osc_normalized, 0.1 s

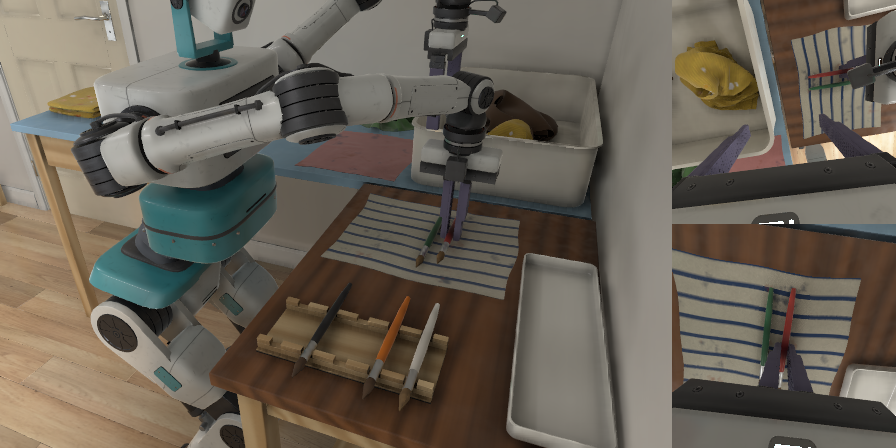R 512 55 28, -1 0 -100, 100 -6 -1, 12. L 446 250 188, 0 0 -100, -7 -100 0, 128. Base. Camera 594 -775 516, -30 81 -50, 94 34 -1

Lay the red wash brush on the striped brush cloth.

[-0.022, -0.001, -0.013, 0.001, -0.004, -0.001, 0.58, 0.000, 0.000, 0.000, 0.000, 0.000, 0.000, -1.00, 0.000, 0.000, 0.000]
